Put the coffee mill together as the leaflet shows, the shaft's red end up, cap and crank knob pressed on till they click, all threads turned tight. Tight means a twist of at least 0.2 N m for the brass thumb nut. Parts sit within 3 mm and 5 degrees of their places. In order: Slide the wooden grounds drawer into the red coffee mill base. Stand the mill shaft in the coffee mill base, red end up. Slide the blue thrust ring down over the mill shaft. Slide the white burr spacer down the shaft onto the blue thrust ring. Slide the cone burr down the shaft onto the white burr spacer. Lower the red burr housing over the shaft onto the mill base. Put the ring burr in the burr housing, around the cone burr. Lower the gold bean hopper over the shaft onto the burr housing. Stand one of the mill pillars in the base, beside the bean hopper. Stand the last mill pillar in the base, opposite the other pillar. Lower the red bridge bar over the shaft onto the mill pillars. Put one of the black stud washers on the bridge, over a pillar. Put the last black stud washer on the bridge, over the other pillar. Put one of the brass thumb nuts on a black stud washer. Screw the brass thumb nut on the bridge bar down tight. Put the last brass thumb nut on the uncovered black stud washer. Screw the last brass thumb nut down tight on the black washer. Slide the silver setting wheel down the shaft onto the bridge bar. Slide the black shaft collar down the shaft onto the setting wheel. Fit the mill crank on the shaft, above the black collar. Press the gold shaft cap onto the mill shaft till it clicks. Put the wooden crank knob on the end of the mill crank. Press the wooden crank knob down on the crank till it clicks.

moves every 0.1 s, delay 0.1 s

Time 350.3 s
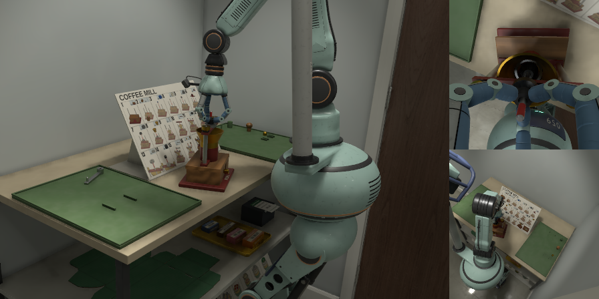C519 R493592591496599489566511575016t500483632i513507632m486507632e554467591

Rt500504498i494496495m507498497
hold
Rt500503498i495497496m505498497
Rt500501499i498499499m502499499
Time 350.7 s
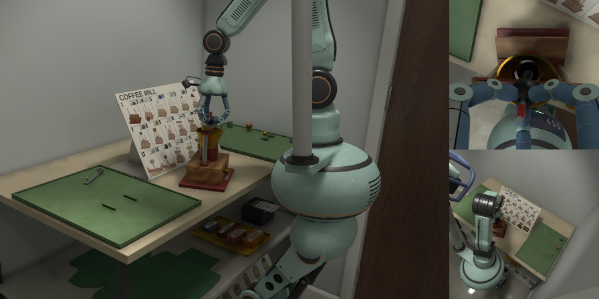C519 R493592591496599489566511575017t500483632i513507632m486507632e554467591

Rt500499500i501501500m499500500
Rt500497500i503502500m497501500
Rt500495500i504503500m495502500
Rt500494500i506504500m495504500
Rt500497500
hold
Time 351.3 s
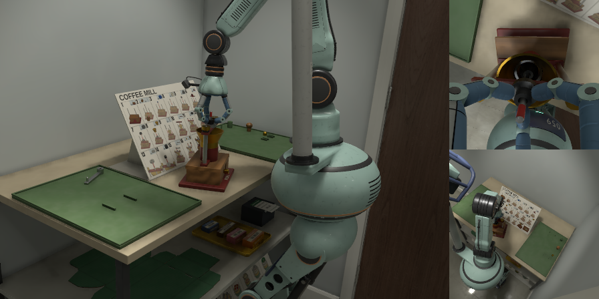C519 R493592591496599489566511575028t500477632i518510632m481510632e554467591

R500499500t500500501
R500493500
R500486500
R500480500
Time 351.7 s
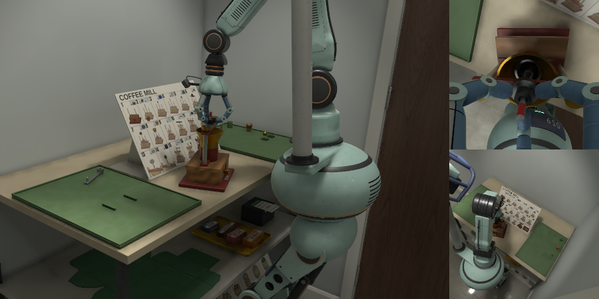C519 R493590591496599489566511575031t500476633i520511632m479512632e556466591

R500477500m501500500
R500481500
R500488500
R499494500
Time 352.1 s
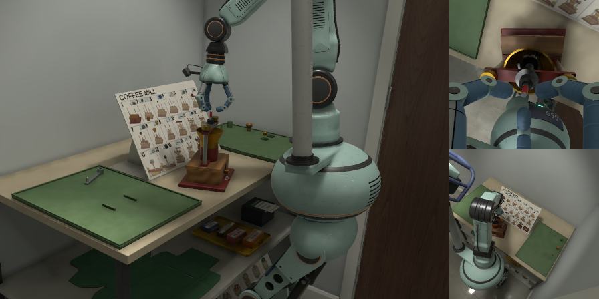C519 R493581591496599489565511575031t500476633i520512632m480512632e563465590

hold
hold
hold
Rt500498502i502501503m498501503
Rt500486510i512507511m487507511
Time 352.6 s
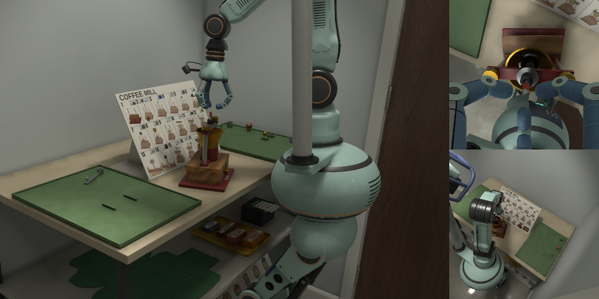C519 R493580591496599489565511575032t500476633i521512633m480512633e563465590

Rt500470514i531518516m469518516
Rt500456512i543525511m456525511
Rt500456504i538522503m462522503
Rt500471499
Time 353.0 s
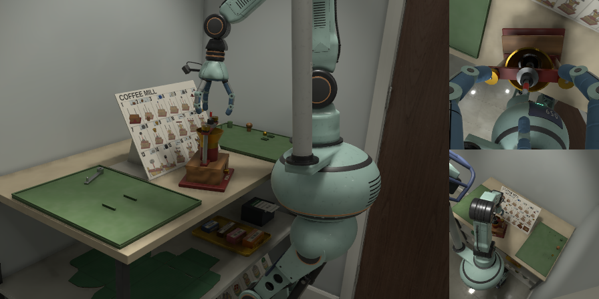C519 R493580591496599489566511575126t500431649i562536649m438536649e563465590

hold
hold
hold
R498497494t500513500i490494500m510494500
R495495487t500512500
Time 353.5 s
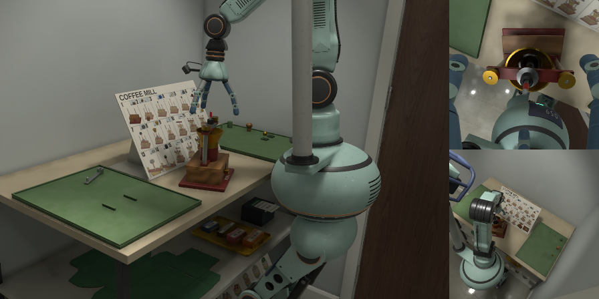C519 R493580591496599489566511575142t500418647i570540647m430540647e563465590

R491497476t500510499i491495499m509495499
R487500468501502500500t500506499i492495499m508495499
R482503463501504500500t500506500i491495500m509495500
R478506460501504500500t500506500i490494500m510494500
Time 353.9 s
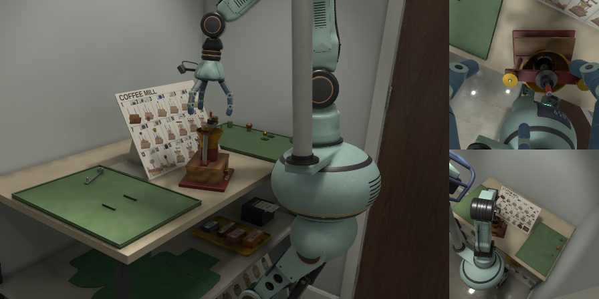C519 R488579580496600491567509574116t500433647i557533647m443533647e558466590

R475508460501505500500t500506500i489494500m510494500
R473509462501506500500t500507500i490494500m510494500
R470511464500506500500t500508500i490494500m510494500
R468513467500506500500t500508500i490494500m510494500
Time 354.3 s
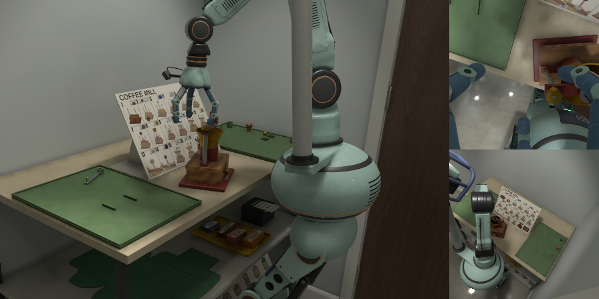C519 R476583562496600494573507568092t500441647i545525647m455526647e543469585

R466515472501506500500t500508500i489494500m510494500
R463516477501506500500t500508500i489494500m511494500
R460517482501506500500t500509500i489494500m511494500
R458519487501506500500t500512500i489494500m511494500
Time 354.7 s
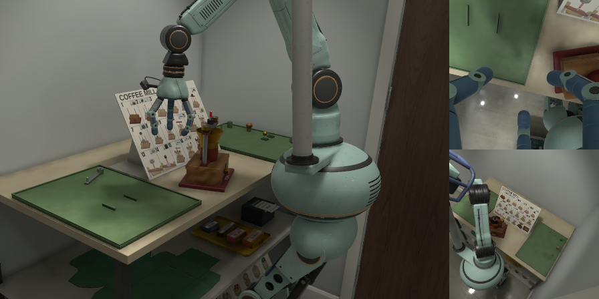C519 R458590550497600496580504560063t500453647i531517647m469518647e525477577

R458519495501506500500t500512500i490495500m510494500
R457520501501506500500t500512500i495497500m505497500
R457520508501506500500t500513500i496498500m504498500
R458519515502506500500t500507499m502499499
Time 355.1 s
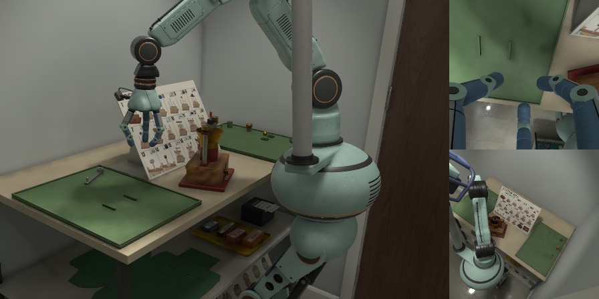C519 R442598549498600498584502554041t500466647i522513647m477513647e509490573

R460519520502506500500t500504498i492496497m508496497
R463518524501506500500t500505500i499500500m501500500
R465518528501506500500t500505499i495497498m505497498
R467517530502506500500t500510497i489493495m511494495
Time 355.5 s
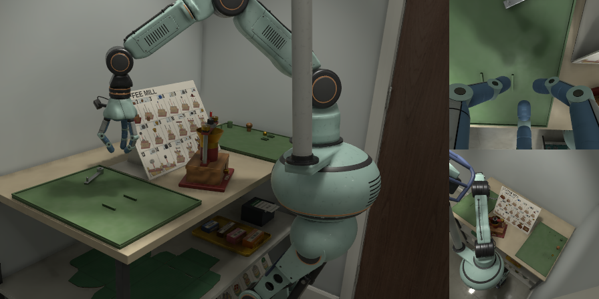C519 R425606558500600500589500546030t500474646i518511646m482511646e497503575

R469517533502505500500t500501501i503501501m497501501
R472517534501505500500
R475517535501505500500t500496502
R478517535501504500500
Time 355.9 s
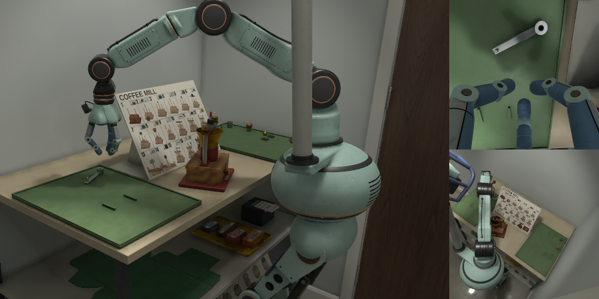C519 R412613572502600502592498538028t500477647i518511646m481511646e488517581

R482516530501502500500
R487515524
R492513516
R496510508
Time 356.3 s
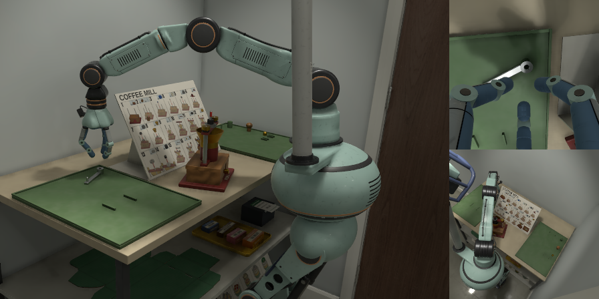C519 R404621585502600503593497536032t500476646i520512647m479512647e484527585

R498506503
R499502501
hold
hold
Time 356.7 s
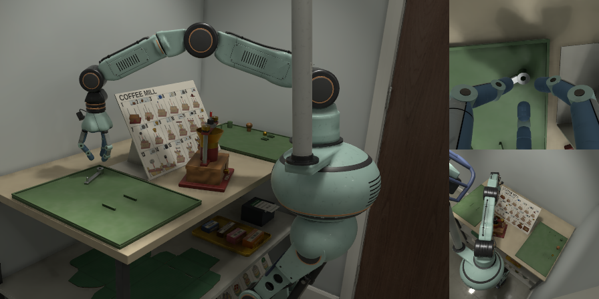C519 R404622586502600503593497536032t500476646i520512647m479512647e483528586

R500507500500501500500
R500514500500502500500
R500519500500502500500
R500521500
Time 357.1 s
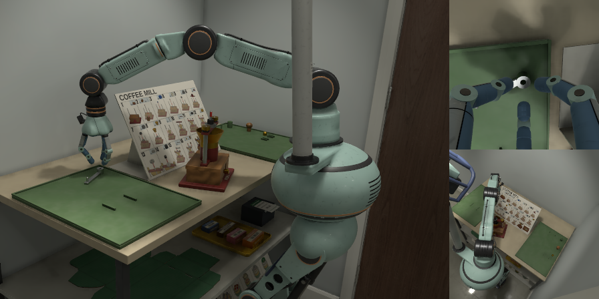C519 R404628586502600503594497534032t500476646i520512647m479512647e482531586

R500518500
R500513500
R500506500
hold
